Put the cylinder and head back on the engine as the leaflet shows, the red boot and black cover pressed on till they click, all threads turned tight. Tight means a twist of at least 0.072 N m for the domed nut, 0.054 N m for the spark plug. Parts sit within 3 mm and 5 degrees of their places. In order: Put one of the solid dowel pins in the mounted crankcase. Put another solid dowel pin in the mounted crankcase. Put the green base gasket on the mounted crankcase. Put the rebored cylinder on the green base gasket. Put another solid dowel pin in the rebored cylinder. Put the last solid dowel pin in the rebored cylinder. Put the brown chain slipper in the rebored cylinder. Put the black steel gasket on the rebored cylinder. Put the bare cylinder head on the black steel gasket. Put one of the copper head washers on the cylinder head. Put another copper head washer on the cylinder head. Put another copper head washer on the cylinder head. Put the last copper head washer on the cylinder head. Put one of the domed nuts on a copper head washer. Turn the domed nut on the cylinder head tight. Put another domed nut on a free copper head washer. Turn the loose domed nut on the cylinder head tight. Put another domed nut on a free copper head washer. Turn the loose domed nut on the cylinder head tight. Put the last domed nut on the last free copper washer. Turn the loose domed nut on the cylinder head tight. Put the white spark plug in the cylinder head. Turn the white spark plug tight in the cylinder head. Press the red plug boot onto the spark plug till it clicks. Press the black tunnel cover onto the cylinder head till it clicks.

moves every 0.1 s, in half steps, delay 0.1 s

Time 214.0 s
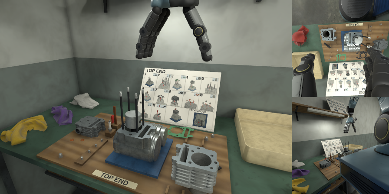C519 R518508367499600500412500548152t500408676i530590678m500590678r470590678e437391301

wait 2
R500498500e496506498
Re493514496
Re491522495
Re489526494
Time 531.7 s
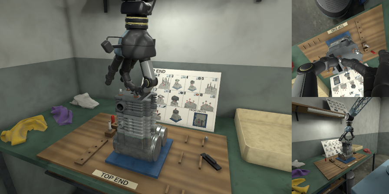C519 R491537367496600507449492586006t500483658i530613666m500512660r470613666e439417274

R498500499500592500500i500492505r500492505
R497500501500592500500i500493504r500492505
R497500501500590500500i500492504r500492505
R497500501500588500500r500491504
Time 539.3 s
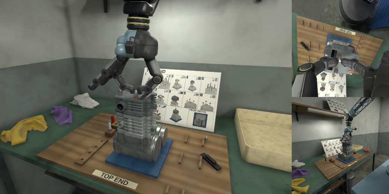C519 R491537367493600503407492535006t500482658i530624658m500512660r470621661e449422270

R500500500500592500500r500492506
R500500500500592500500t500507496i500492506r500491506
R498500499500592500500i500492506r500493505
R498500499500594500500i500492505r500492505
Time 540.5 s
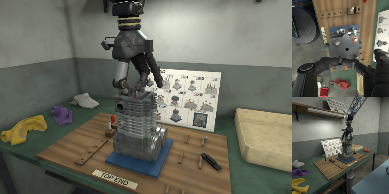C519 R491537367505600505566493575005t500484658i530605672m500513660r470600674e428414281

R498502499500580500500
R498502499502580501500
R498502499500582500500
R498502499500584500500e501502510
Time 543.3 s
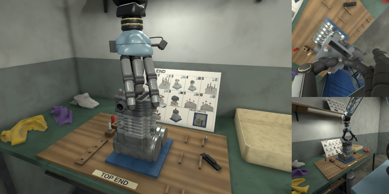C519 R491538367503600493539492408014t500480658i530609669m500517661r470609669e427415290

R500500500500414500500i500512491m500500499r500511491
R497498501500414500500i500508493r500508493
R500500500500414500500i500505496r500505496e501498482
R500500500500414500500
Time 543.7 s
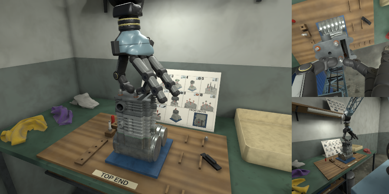C519 R491538367506600496585492448012t500481658i530622659m500517660r470622659e426414288

R497504496500414500500
R496502498501414498500t500498501
R500500500501416498500
R501500498500416500500
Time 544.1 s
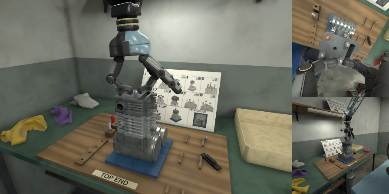C519 R491538367508600500600492506012t500481658i530625657m500517660r470624657e426414284

R500500500500418500500e510500482
R500500500500418500500
R501500498500418500500
R500500500500418500500
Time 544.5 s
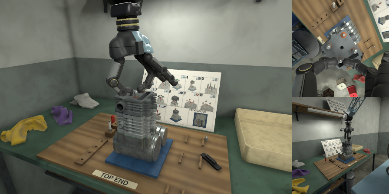C519 R491538367506600505579493560013t500481658i530624657m500517660r470624657e428414281

R500500500500418500500
R501500498500418500500e523506483
R500500500500426500500
R502500501500456500500
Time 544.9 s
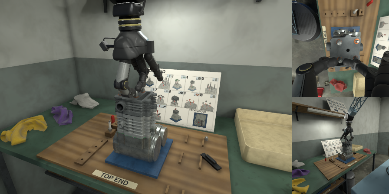C519 R491538367502600507533493594013t500481658i530624657m500517660r470624657e431415278

R500500500500484500500
R500500500r500501500
hold
R500500500500506500500
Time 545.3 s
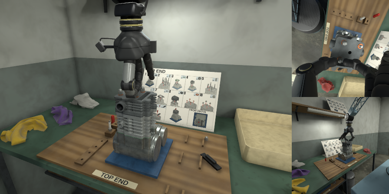C519 R491538367502600507520492598013t500481658i530624657m500517660r470625657e432415278

R500500500500524500500
R501500498500534500500t500503500m500498500
R500500500500524500500t500505500m500495500
hold
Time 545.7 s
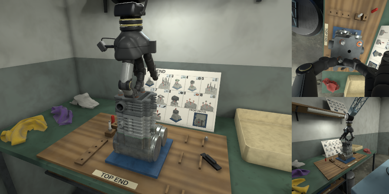C519 R491538367503600507536493593011t500482658i530624657m500516660r470624658e431415279

Rt500505500m500495500
Rt500500499m500499499
Rt500502497i500499501m500495497r500499501
Rt500503498i500497502m500494497r500498502
Ri500497503
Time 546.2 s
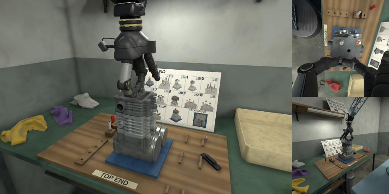C519 R491538367503600507537493593006t500484658i530623659m500513660r470623659e431415279

R500500500500508500500t500504498m500494497r500498502
R500500500500530500500t500505498i500495504m500493497r500497502
R500500500502548501500t500505497i500496503m500492496
R500500500502558501500m500491496r500498502
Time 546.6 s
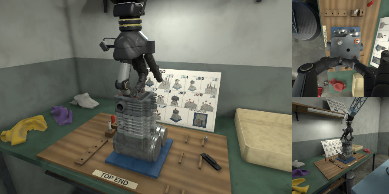C519 R491538367504600507553492584006t500484658i530618663m500513660r470619662e429414280

R500500500500560500500t500506497i500496503m500491495r500495504
R500500500498560499500
R500500500500558500500t500507496i500495503m500489494r500497502
R500500500500558500500i500496502m500488494r500498501
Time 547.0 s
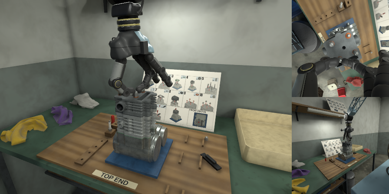C519 R491538367506600504583492555005t500484658i530614665m500513660r470615665e427414282

R500500500500560500500t500508496i500497502m500487493r500497502
R500500500500560500500t500508495r500496503e499500506
R500500500500558500500t500509495i500498501m500486492
R500500500500558500500
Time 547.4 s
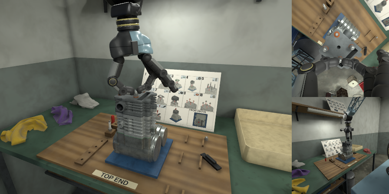C519 R491538367507600501598492516005t500484658i530611667m500513660r470611667e426414284

R500500500500560500500t500510494i500498502m500485491r500498501
R500500500500560500500i500498501m500484490
R500500500500558500500t500511494i500498502m500483490r500498501
R500500500500558500500i500497501m500482489r500497501
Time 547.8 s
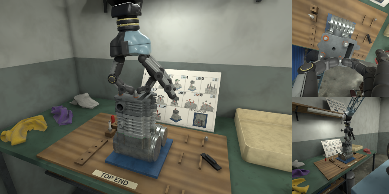C519 R491538367507600498596492474005t500484658i530608669m500513660r470609669e426414286

R500500500500560500500
R500500500500560500500t500512493i500498501m500481488r500498502
R500500500501560498500i500499501m500480487r500498501
R500500500500560500500e506502506
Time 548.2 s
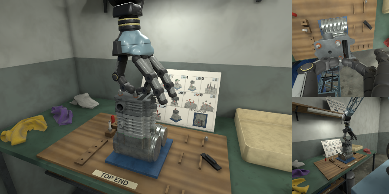C519 R491538367506600495577492437005t500485658i530606670m500513661r470607670e426415289

R500500500500552500500t500513492i500497502m500478486r500497501
R500502500500532500500
Rt500515491i500497502m500477485r500498501
Rt500515490m500476483r500498502
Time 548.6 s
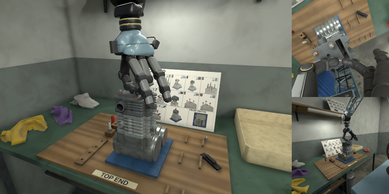C519 R491538367505600494559492420006t500484659i530604672m500514661r470604671e427415290

hold
R500502500500506500500t500516490i500498501m500474482r500498502
R500502500500528500500
R501502498500550500500t500517489i500497501m500473481r500498501
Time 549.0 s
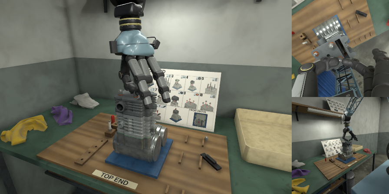C519 R491538367504600493553492416006t500484659i530602673m500514661r470602673e427415290

R501502498500560500500
R501502498500562500500i500497501m500472479
R501502498500564500500t500518488i500498501m500471479r500498501
R503502499500564500500
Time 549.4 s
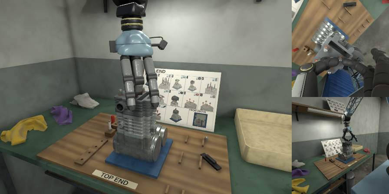C519 R491538367501600492513492401006t500484659i530598674m500514661r470600674e427415292

R500502500500562500500t500519487i500498501m500470478r500497501
R500502500500554500500
R500502500500532500500i500497501m500470477r500497501
hold
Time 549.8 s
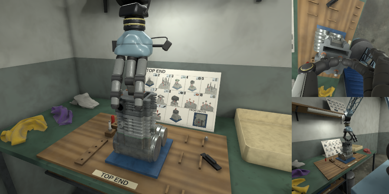C519 R491538367499600493477493403005t500485659i530596675m500513661r470597675e426416293

hold
R500500500499500502500t500517488m500473480r500499501
Rt500508495m500487492
Rt500499500i500501500m500499500r500501500
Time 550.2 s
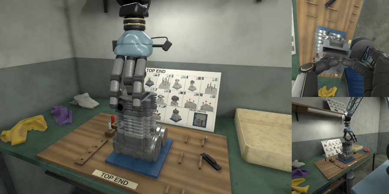C519 R491538367498600493477493403005t500485659i530595676m500513661r470596676e426416293

R500496500m500500501
R500480500500494500500m500501500r500500499e500498491
R500462500500484500500t500499500
R502450501500462500500t500498500i500508496m500503499r500508496
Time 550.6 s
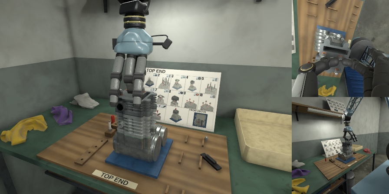C519 R492534367499600493482493402006t500484659i530596676m500513661r470595676e426415291

R505450503500440500500t500495499i500517491m500506499r500516491
R519470511498424499500t500495499i500520488r500517490
R537490516498418499500i500517488r500516489
R551512523500416500500i500513490r500513491
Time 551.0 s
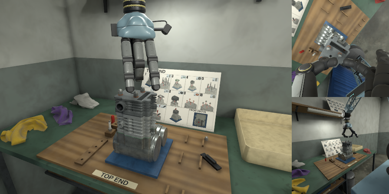C519 R495527369503600493531492405016t500479658i530615664m500519660r470613666e426415291

R558520527500414500500r500509493
R560524528500414500500i500505496r500507495e560522510
R562526529500414500500i500502498e562524507
R561526526502414501500e562526504
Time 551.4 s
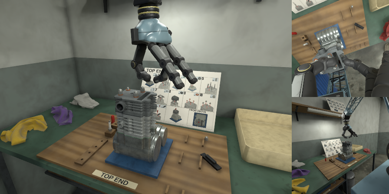C519 R507532375505600495580493440017t500479658i530624658m500519660r470624658e438419293

R561526526503414499500e560528503
R560526528501416498500e563530502
R561526526501416498500e565534501
R561526526501414498500e567538498
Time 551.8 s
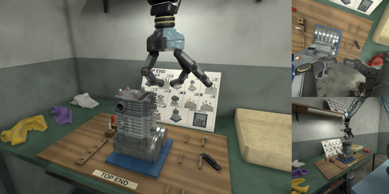C519 R520537380507600499600493497017t500479658i530624657m500519660r470624657e451426294

R561524526501414498500
R562524529500414500500
R562526529500416500500
R561526526500416500500
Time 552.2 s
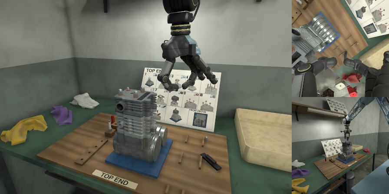C519 R532542386505600503583494555017t500479658i530624657m500519660r470624657e466436295

R561526526501414498500e575560496
R561526526501414498500e577566497
R563526527500414500500
R562526529500416500500
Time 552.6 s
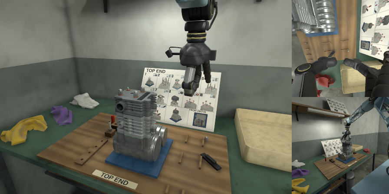C519 R545547392502600505537494593017t500479658i530624657m500519660r470624657e481449295

R560526528500416500500
R561528526501416498500
R559530525501418498500
R555556525501422498500e550590530
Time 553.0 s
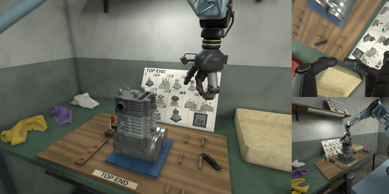C519 R557553398498600506478494597017t500479658i530624657m500519660r470624657e493465300

R548586524501430498500e551598532
R534618516498452499500e539590524
R518630510499474497500
R505630503
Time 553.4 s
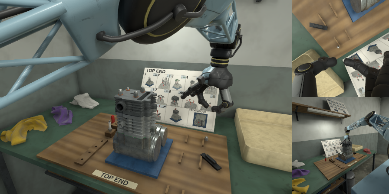C519 R564574401496600504444494583017t500479658i530624657m500519660r470624657e501484305

R502620501501498498500
R499596502
R497568501
R498534499
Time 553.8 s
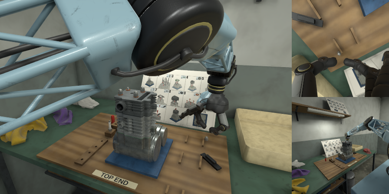C519 R564594402496600505444494582017t500479658i530624657m500519660r470624657e504492307

hold
hold
hold
R498510499e505508496
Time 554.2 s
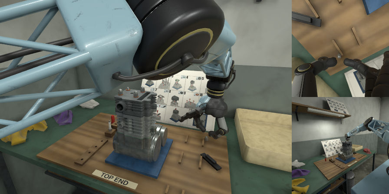C519 R564596402497600505444494582017t500479658i530624657m500519660r470624657e504493307

R499522497e507514492
R499530497
R500526500
R500516500
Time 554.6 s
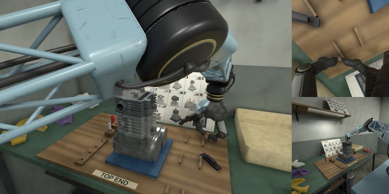C519 R564601401496600505444494582017t500479658i530624657m500519660r470624657e506496307

hold
R501500498
Rt500504500
Rt500505500
hold
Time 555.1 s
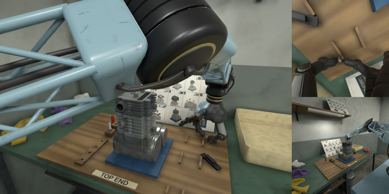C519 R564602401497600505444494582016t500480658i530624657m500520661r470624657e506496307

Rt500504500
Rt500503500
Rt500503500
Rt500499500m500498499
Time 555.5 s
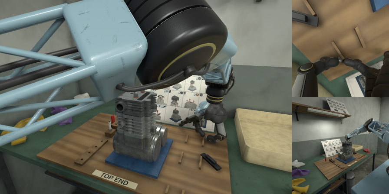C519 R564602401497600505444494582013t500484658i530624657m500520661r470624657e506496307

Rt500500498i500497503m500494497r500498502
Rt500502498i500493506m500491496r500494506
R500500500t500503498i500493506r500493506
Ri500492506r500492506
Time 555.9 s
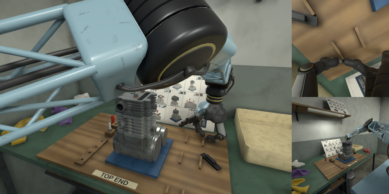C519 R564602402496600505444494582010t500485657i530619662m500518660r470619662e506496307

Rt500502499i500492506m500492496r500492506
Rt500502499i500492506r500492506
Ri500492505m500492496r500492505
Ri500492505r500492505
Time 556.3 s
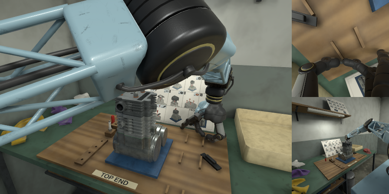C519 R564602402496600505444494582007t500487656i530610668m500517660r470610668e506496307

Rt500501500i500492505r500492505
Ri500492505r500492505
Ri500493504r500494503
Ri500496502
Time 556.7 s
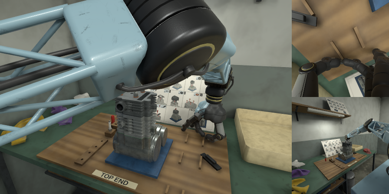C519 R564602402496600505444494582006t500488656i530600674m500517660r470600674e506496307

hold
Ri500498501r500497501
Ri500497501r500496502
hold
Ri500497501m500492496r500497501
Ri500496502
R503486495
R503464495501496498500
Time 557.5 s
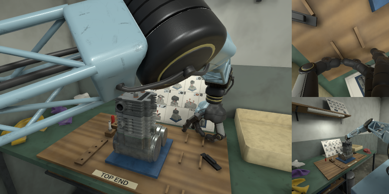C519 R564602402496600505444494582006t500488656i530598675m500517660r470594676e506496307

R502432496501490498500t500501500m500491496
R500406500500480500500t500502500
R499386502499472502500t500502500e486462492
R500372500500468500500t500500502i500530480m500502503r500531480e487460495
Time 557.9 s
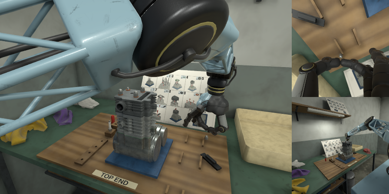C519 R564587401496600505436494577000t500489656i530595676m500510657r470594676e503488305

R494366499500466500500t500502502m500499503e482456495
R485382499499468502500e481458497
R488432498499480502500i500508493m500496501
Rt500501499i500502498m500499499r500502498
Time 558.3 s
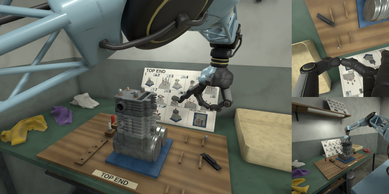C519 R562562401495600505420493560000t500489658i530624658m500510660r470623658e500480303

Rt500502498i500495504m500497498r500495504
Ri500494505r500494505
Rt500502499i500493506r500494505
R500498500500502500500i500495504r500496504
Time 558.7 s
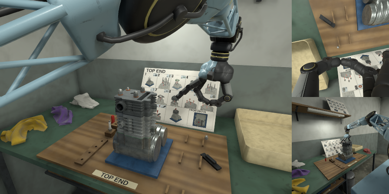C519 R562562401495600504420493559000t500490658i530620661m500510660r470620661e500480304

R500488500500510500500t500499500i500499501m500500499r500499501
R500480500500522500500t500493500i500504496m500505500r500504497
R500490500500548500500t500490501i500507494m500509501r500506494
R500508500500570500500t500491500i500507495m500508501r500506495
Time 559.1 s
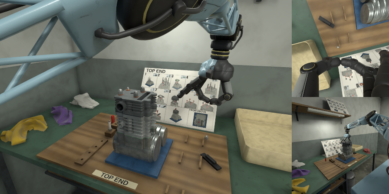C519 R562559401495600505427493568002t500487658i530619661m500512659r470620661e499478304

R500518500500582500500t500494500
R499518502500586500500e490482501
R501518503500588500500
R502520501502586501500
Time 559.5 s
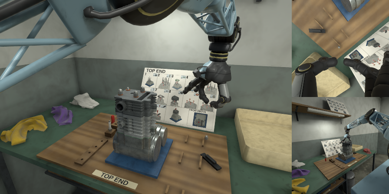C519 R563563401499600506477494597016t500480658i530625657m500519660r470625657e497474305

R500520500502586501500
R500518500500586500500
R499518502500588500500e482486520
R500518504500586500500e484490521
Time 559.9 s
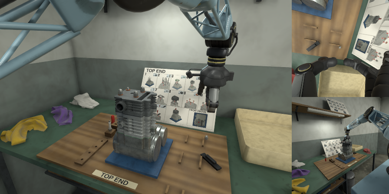C519 R563567401502600506537494593016t500479658i530625657m500519660r470625657e493470308

R502518501500586500500e483490523
R501518503500586500500e483492527
R499520502500588500500
R499520502500586500500
